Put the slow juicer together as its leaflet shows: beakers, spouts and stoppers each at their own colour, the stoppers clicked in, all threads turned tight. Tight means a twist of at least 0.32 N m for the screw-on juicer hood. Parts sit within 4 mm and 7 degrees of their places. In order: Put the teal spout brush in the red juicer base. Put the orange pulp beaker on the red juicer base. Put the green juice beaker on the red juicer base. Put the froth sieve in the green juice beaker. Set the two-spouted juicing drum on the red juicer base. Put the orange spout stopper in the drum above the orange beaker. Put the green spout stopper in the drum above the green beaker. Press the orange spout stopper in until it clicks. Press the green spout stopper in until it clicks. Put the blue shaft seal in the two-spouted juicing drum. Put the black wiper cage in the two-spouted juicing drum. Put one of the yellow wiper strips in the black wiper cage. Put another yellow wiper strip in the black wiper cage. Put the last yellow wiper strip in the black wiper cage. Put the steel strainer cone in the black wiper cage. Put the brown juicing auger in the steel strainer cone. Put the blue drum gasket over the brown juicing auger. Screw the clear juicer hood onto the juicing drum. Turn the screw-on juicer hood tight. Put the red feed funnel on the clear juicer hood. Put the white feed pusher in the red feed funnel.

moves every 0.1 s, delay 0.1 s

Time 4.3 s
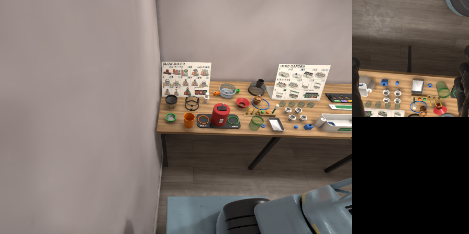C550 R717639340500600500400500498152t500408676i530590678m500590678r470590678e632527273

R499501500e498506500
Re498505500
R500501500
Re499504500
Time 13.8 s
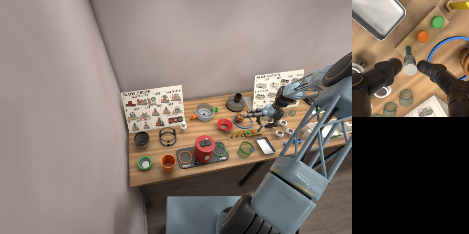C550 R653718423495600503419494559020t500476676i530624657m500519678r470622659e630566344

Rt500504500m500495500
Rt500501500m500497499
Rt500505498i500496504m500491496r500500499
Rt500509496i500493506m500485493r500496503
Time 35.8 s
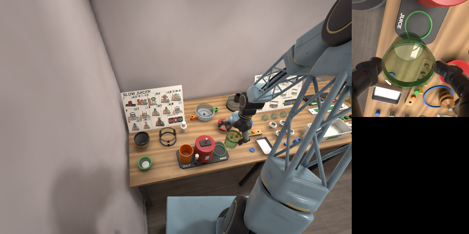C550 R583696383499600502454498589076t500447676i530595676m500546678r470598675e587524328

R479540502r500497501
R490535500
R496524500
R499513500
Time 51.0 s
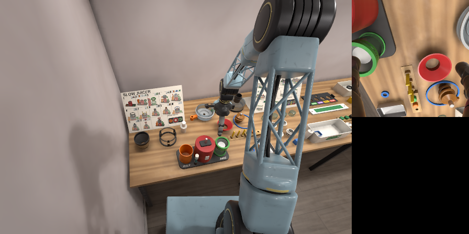C550 R570698417501600502500498600152t500409676i530624657m500585678r470625657e566535348

R493498538500489500500t500502500
R493501538501489501500t500502500
R493503538501489500500t500503500
R493504538500489500500
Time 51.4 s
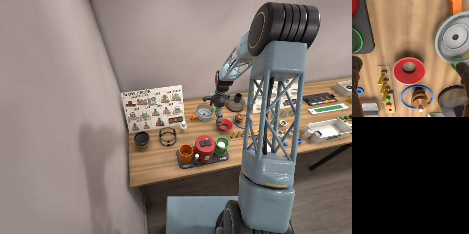C550 R567698434500600502483498599149t500412677i530624657m500585678r470625657e567542355

R492506537500489500500
R494508537501489500500
R493509537501490500500t500500499
R492510537501491500500
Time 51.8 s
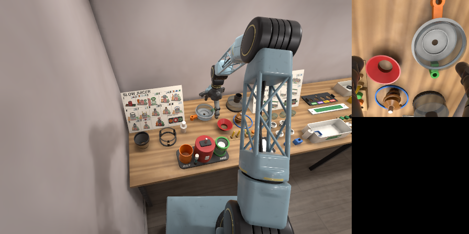C550 R563701450500600501467499594148t500413676i530624657m500585678r470625657e568553364

R493510536501492500500
R494510534501493501500
R495511525501495501500
R497512514
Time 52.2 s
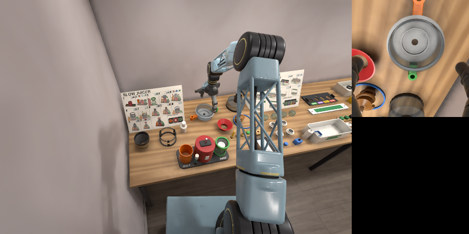C550 R561706464499600501457499590148t500413676i530624657m500585678r470625657e568566371

R499507505
R500502501
hold
hold
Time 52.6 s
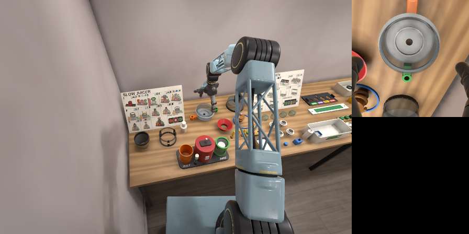C550 R560708465499600502457498590148t500413676i530624657m500585678r470625657e568567373

R500508500
R500517500
R500527500500502499500
R499531500
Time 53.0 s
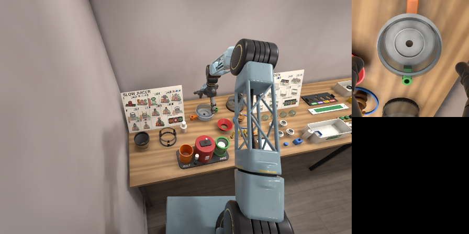C550 R560714465499600502458498591148t500413676i530624657m500585678r470625657e567572375

R499530499500502500500
R500525500
R501517500500500500500
R500511499
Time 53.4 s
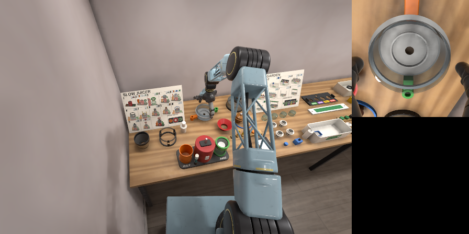C550 R560725465499600501460499591148t500413676i530624657m500585678r470625657e567579378

hold
R500501500
hold
hold
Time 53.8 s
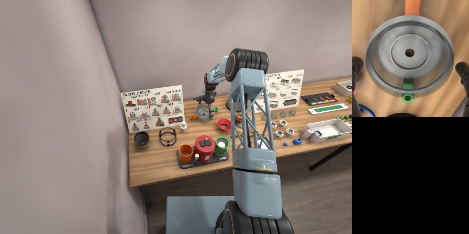C550 R560727465499600501459499591148t500413676i530624657m500585678r470625657e567580378

Rt500502500m500499500
R500500499500501500500t500505500m500495500
Rt500505500
Rt500504500m500496500
Rt500503500m500496500
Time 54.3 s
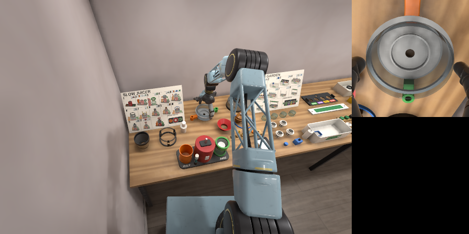C550 R560727465499600501460499592137t500419676i530624657m500579678r470625657e567580378

Rm500496500
Rt500503500m500496500
Rt500503500m500496500
Rt500503500m500501500
Rt500503501m500492501
Rt500514503i500497503m500476503r500496503
R500499500t500524503i500493506m500460501r500492506
Rt500527503i500491508m500458500r500492506
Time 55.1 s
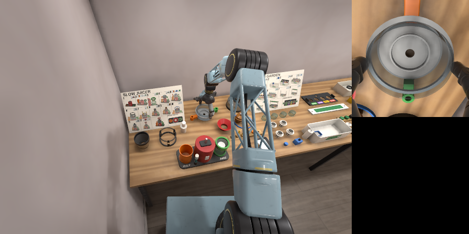C550 R560727465500600501460499592128t500422676i530623659m500574679r470622659e567580378

Rt500528502i500492506m500457499r500492506
Ri500492506r500492506
Ri500493505r500492505
Rr500492505
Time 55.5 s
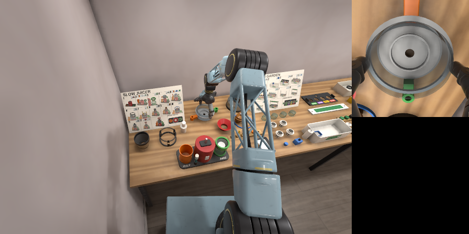C550 R560727465500600501460499592127t500423676i530610669m500573679r470612667e566580378

Rr500492505
Ri500501499r500492505
R500498500r500492505
R500490500r500492504
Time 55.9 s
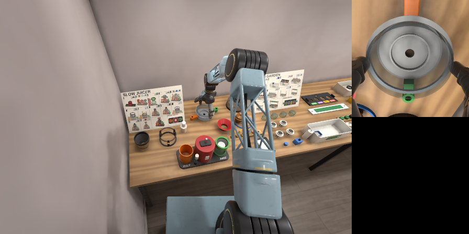C550 R560727465500600501460499592127t500423676i530605672m500573679r470603672e566580378

R500479499501499500500
R500465495
R499455489500500500500r500498501
R497450479499502500500
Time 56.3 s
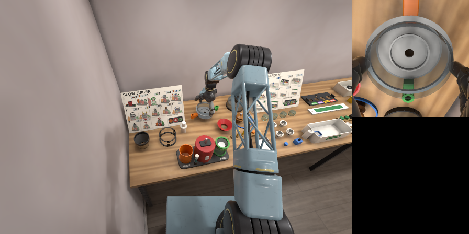C550 R560716463500600502460498591127t500423676i530603674m500573679r470596676e567569373

R495450469499503500500
R494454461499503500500
R494458457499503500500
R493462453499503500500
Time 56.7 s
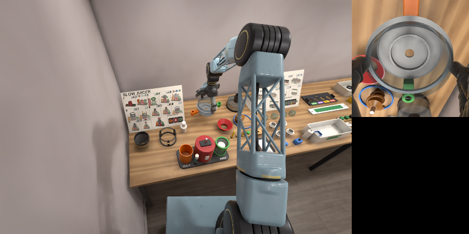C550 R558696450500600502463498593127t500423676i530603674m500573679r470595676e565547360

R493464451499504500500
R493467449499504500500
R493470448499504500500
R492473446498504501500
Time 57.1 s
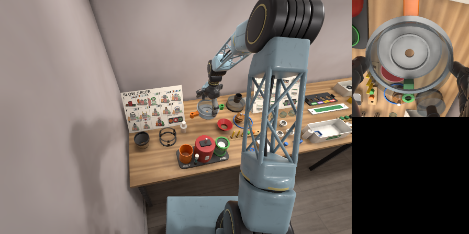C550 R555681429500600503468497595127t500423676i530603674m500573679r470595676e562529341

R492475445498504501500
R492479443498504500500
R491482442499504500500
R491485442499503500500
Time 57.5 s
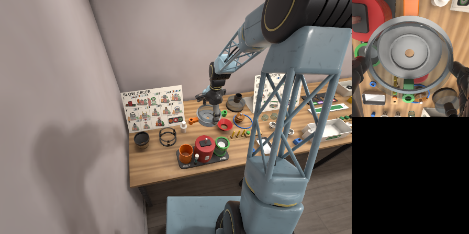C550 R552672404500600503474497597127t500423676i530603674m500573679r470595676e560516322

R492489443498503500500
R493500450
R494510460499501500500
R496515477499501500500
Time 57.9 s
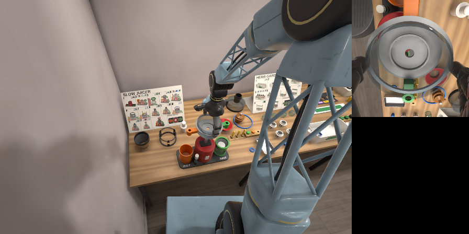C550 R549670382500600502478498598127t500423676i530603674m500573679r470595676e558509308

R499513491
R500508498
hold
hold
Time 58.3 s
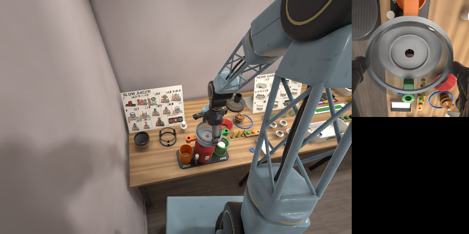C550 R549675377500600502479498598127t500423676i530603674m500573679r470595676e557510310

hold
R500502501
R500505501
R499507500
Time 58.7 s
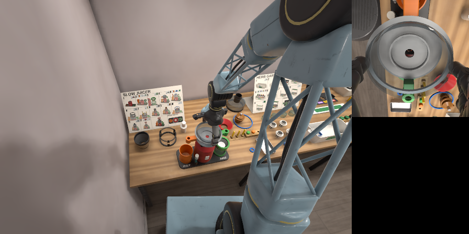C550 R549675378500600502479498598127t500423676i530603674m500573679r470595676e557511312

R500508500500501500500
R500513500
R500518500499501499500
R500519500
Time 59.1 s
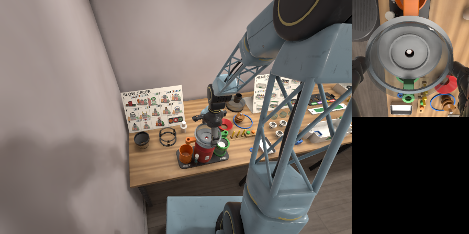C550 R548681378500600501480499598127t500423676i530603674m500573679r470595676e557513317

R499518500
R500514499
R501510499
R500505500
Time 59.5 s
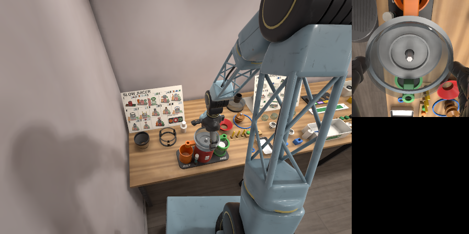C550 R548688378501600500480500598127t500423676i530603674m500573679r470595676e556517323

hold
hold
hold
R500500499500501500500t500514502i500503498m500478502
Rt500501500i500501500m500500501
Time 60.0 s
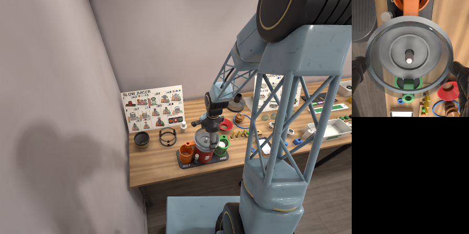C550 R548689378501600501480499598127t500423676i530603674m500573679r470595676e556517324

R500500500t500499500m500501500
hold
Rt500499500m500499500
Rt500499500m500501500r500502499
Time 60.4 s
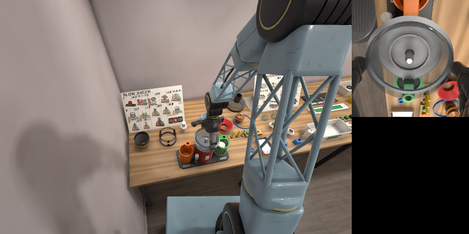C550 R548689378501600501481499598132t500420676i530603673m500575678r470595676e556517324

Rt500496501i500501500m500505501r500504498
R500499500t500495501m500505500
R500495500t500497500i500507495m500504500r500510495
R501490500i500512491r500516491
R501486500500499500500i500511492m500502499r500516490
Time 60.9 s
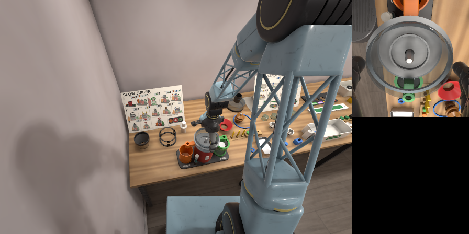C550 R548688378501600501481499598141t500416676i530604673m500581679r470603673e556516322

R500484500i500517487r500515489
R500489500r500512491
Rt500499500i500510492m500501500r500509493
Rr500505496
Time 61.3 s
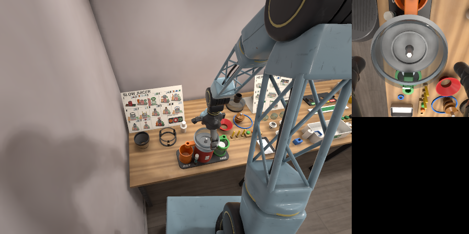C550 R548682378501600501480499598143t500416676i530617664m500582678r470621660e556514318

R500500500i500505496
R501499500t500501500i500508493m500498500r500501499
R508496503500501500500t500505500m500494500
R518493508t500508500m500491500
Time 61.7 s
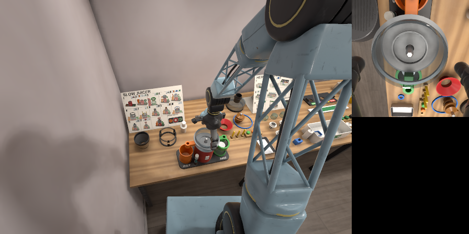C550 R549682378501600501480499598142t500416676i530621660m500581678r470624658e557514318

R529496513501502500500t500510500m500490500
R538501516501503500500t500509500m500490500
R541504518500504500500t500507499m500489500
R542504519500505500500t500506499m500489500
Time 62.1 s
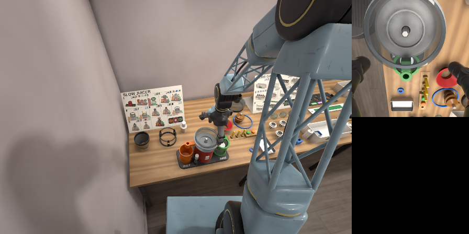C550 R562681384501600501484499599119t500426677i530622659m500569678r470623658e564515320

R542505518501505500500t500506499m500488500
R541506518501504500500t500507500m500489500
R541507518501505500500t500508500m500488500
R541508518501505499500t500509500m500489500
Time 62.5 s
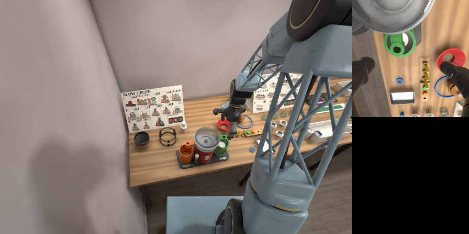C550 R580684392500600502491498600099t500433676i530623659m500555678r470623658e573520327

R541510517501505499500t500509500m500488500
R540512517501505500500t500509500m500488500
R540513518501505500500t500509500m500488500
R540515518501505499500t500509500m500488500
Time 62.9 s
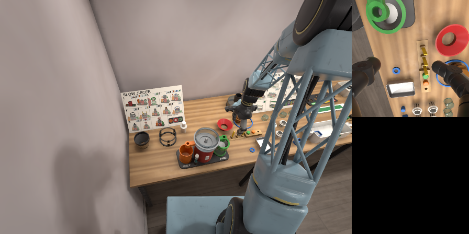C550 R598688400500600502499498600075t500443676i530623659m500541678r470623658e582526334

R538516517502506499500t500509500m500494500
R538518516502506500500t500510500m500495500
R538519516501505500500t500511500m500496500
R538520517501505500500t500512500
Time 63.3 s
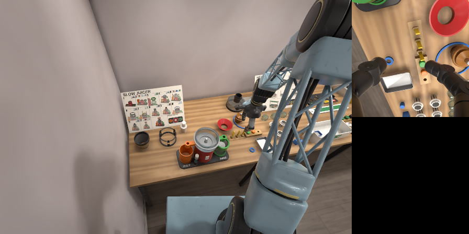C550 R615696408500600503507497600056t500453676i530623659m500532678r470623658e591535341

R537520516501504499500t500512500
R536521515501504499500t500503499i500502498m500495499r500501499
R536522515502504500500t500511497i500499501m500481494r500499501
R534524516502504500500t500502500i500502498m500501500r500502498
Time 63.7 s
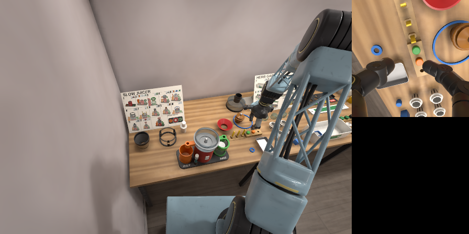C550 R630705415501600504514496599041t500463676i530622659m500528678r470623659e601546348

R530528513501503499500t500504501r500502498
R523530510501502499500m500510503
R513526506i500504497r500503497
R506518502t500501500
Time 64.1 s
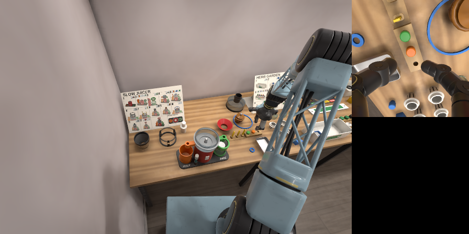C550 R642717420501600504518496598038t500468676i530622660m500529678r470622659e609558354

R500509501i500502498
hold
hold
hold
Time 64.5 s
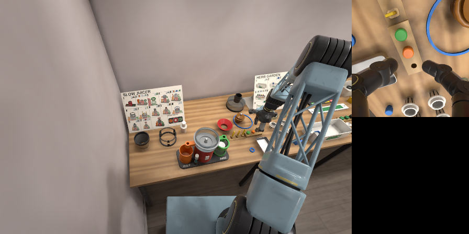C550 R643721421501600505518495598037t500468676i530625657m500529678r470622659e609560355

R500500500
hold
R500505500
R500514500
R500523499
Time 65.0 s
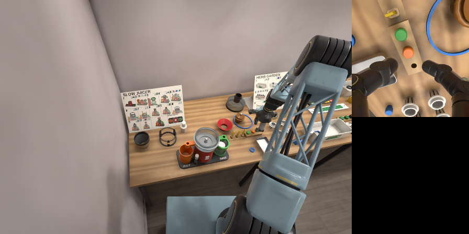C550 R643722421501600505518495598037t500468676i530625657m500529678r470622659e610562356

R501527499
R500524499
R500517500
R500510500
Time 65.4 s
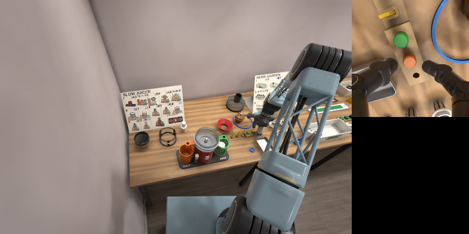C550 R643733420501600505518495598037t500468676i530625657m500529678r470622659e612569359

hold
hold
hold
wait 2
R499500500500501500500t500502500m500498500r500502498
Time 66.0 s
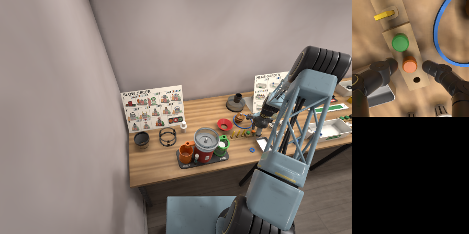C550 R643734421501600505518495598037t500468676i530625657m500529678r470622659e612569359

Rt500505500m500495500
Rt500509500m500492500
Rt500505500m500495500r500503497
Rt500505500m500495500
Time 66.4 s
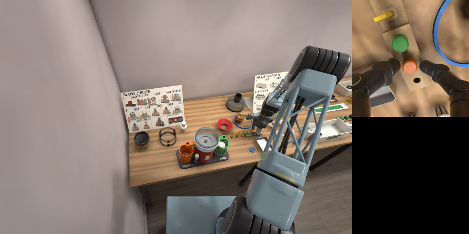C550 R643735421501600505518495598025t500474676i530625657m500523678r470621660e612569360

Rt500501500m500499500
Rt500504499i500498502m500495499r500502498
Rt500506498i500493506m500491497r500499501
Rt500505498m500493497r500494504
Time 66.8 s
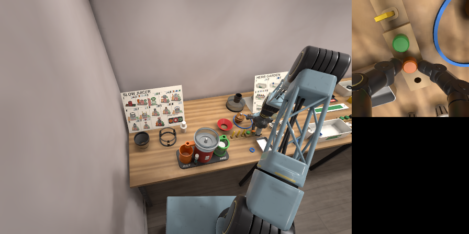C550 R643735421501600505518495598020t500476676i530623659m500520678r470620661e612569360

Rt500505498i500492506m500495498r500494505
Ri500492506r500495504
Rt500506499i500492506m500495499r500493505
Ri500492505r500496502
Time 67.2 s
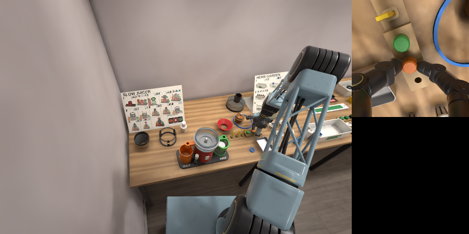C550 R643735421501600505518495598020t500476676i530613667m500519677r470613667e612569360

R500499500i500492505m500494498r500498501
R500495500t500506498i500493504m500493498r500496502
R500491500i500492504m500492498r500492505
R500488500t500506498i500493504
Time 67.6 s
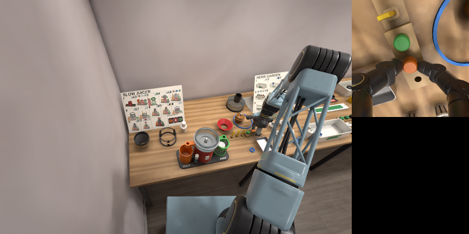C550 R643733421501600505518495598019t500477676i530604672m500520678r470607670e611568359

R500488499i500493503m500491497r500492504
R500488499i500494503
R500489500r500495502
R500493500r500495502
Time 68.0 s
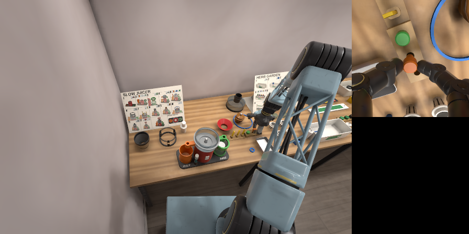C550 R643728421501600505518495598019t500477676i530596676m500520678r470599674e611564357

hold
hold
hold
R499489500
R498476500
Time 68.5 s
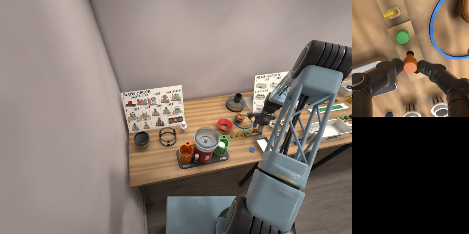C550 R643727420501600505519495598019t500477676i530595676m500520678r470595676e610563356

R493461497t500506498
R486453494500499501500
R475451490m500490497
R467454487499498500500t500507497m500488496
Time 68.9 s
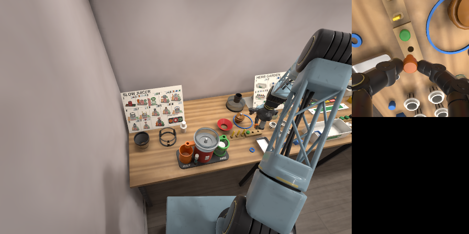C550 R639710419501600506518494598019t500477676i530595676m500520678r470595676e604548348

R459460484499497500500t500508497m500487495
R454465482t500509497m500486495
R451470481499498500500
R449474480499497500500
